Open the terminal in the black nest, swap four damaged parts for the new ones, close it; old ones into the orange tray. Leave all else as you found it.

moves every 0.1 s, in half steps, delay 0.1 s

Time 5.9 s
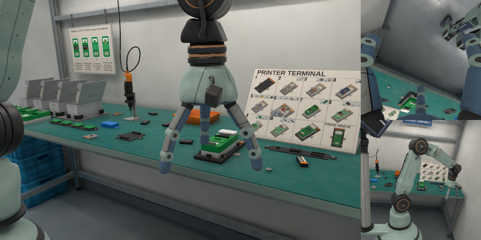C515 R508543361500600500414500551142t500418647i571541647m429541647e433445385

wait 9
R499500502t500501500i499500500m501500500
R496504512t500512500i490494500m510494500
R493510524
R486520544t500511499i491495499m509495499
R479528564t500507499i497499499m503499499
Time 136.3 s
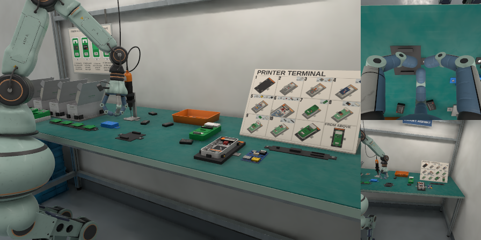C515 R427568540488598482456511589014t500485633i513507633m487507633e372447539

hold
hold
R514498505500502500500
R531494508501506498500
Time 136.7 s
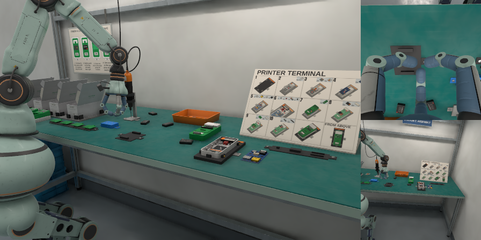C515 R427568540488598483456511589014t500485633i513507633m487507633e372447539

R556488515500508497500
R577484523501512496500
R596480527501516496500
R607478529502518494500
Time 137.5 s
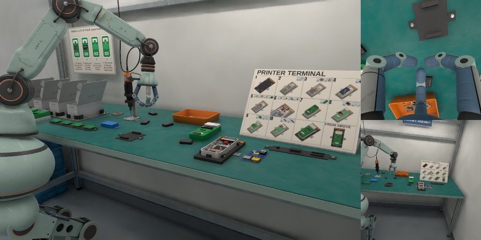C515 R462560551490598486475511596014t500485633i513507633m487507633e393460543

R565474588503524492500
R542476603503524492500
R516478612503522492500
R495480617505520493500
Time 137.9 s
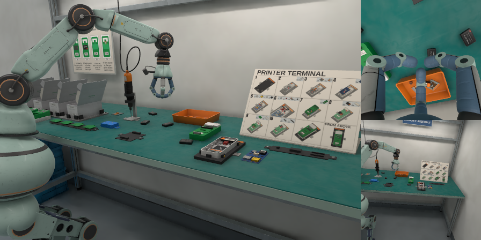C515 R477554570493599489494511599014t500485633i513507633m487507633e402470549

R481480617503520495500
R475484615503520495500
R472484612505518496500
R469484613505518496500
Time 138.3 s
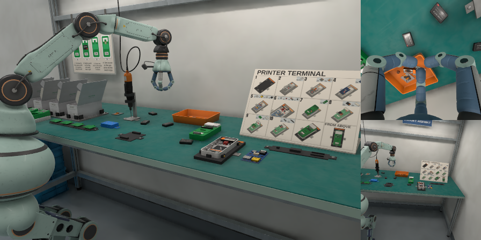C515 R474550596495600491510509599014t500485633i513507633m487507633e402476559

R469486613505518496500
R466488613504518498500
R461494610504518498500
R452502606503520495500
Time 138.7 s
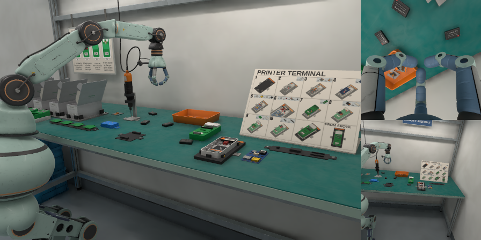C515 R466547621497600495524506597014t500485633i513507633m487507633e400484570

R440510598505522496500
R431520591505522496500
R422532579505522496500
R413542563505520496500
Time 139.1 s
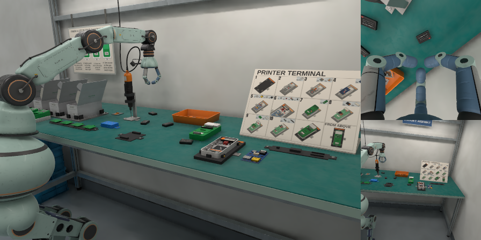C515 R453549643499600497539503592014t500485633i513507633m487507633e395490580

R406550549504520498500
R406554539506518499500
R411554532506516499500
R419550524504516498500
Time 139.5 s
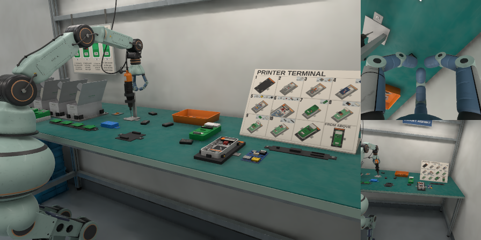C515 R433560654501600500553499585014t500485633i513507633m487507633e384482583

R437542516503512500500
R450534511503508500500
R459528510503508500500
R463526511503508500500
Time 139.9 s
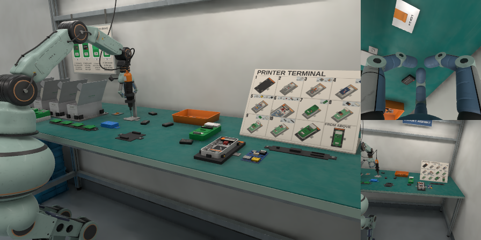C515 R418569658503600502561496579014t500485633i513507633m487507633e377479585

R463528511502506501500
R466530510502506501500
R471528509501506498500
R479524505501504498500
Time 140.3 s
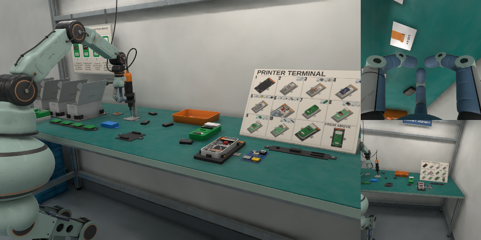C515 R410576661503600503565496576014t500485633i513507633m487507633e374479586

R489514502
hold
R500502500
hold
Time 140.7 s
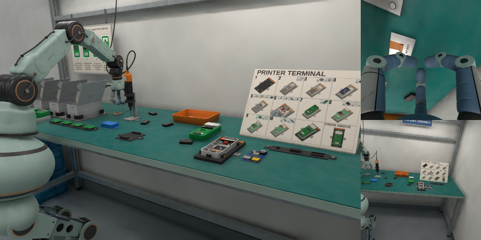C515 R408579661504600504566495575014t500485633i513507633m487507633e373479587

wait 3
Rt500494500i505503500m494503500
Rt500483500i515509501m484509501
Rt500481507i523513513m477513513
Rt500466514i531518514m469518514
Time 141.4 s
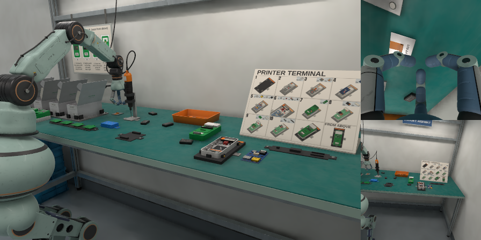C515 R408579661504600504566495575025t500479633i517510633m483510633e373479587

Rt500467512i531518510m469518510
Rt500461506i535520503m465521503
Rt500470501i526515500
Rt500479499i517510499m483510499
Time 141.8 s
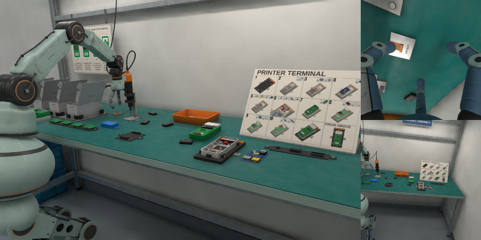C515 R408579661504600504566495575108t500439647i554531647m446531647e373479587

hold
hold
hold
hold
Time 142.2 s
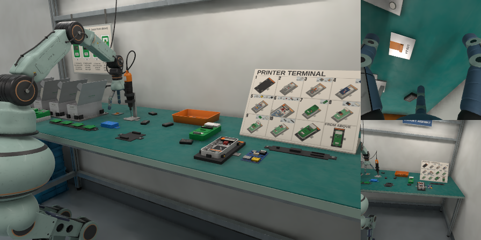C515 R408579661504600504566495575142t500418646i571541646m429541646e373479587

R507508497
R512518494
R515524493
R513526495
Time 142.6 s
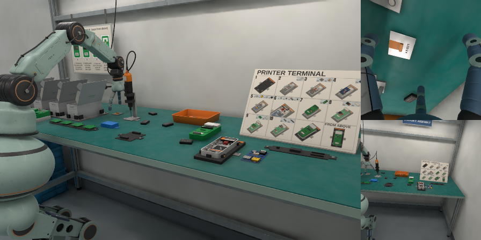C515 R409581661504600504566495575142t500418646i571541646m429541646e374480587

R510526500
R508526503
R512516511
R518504520
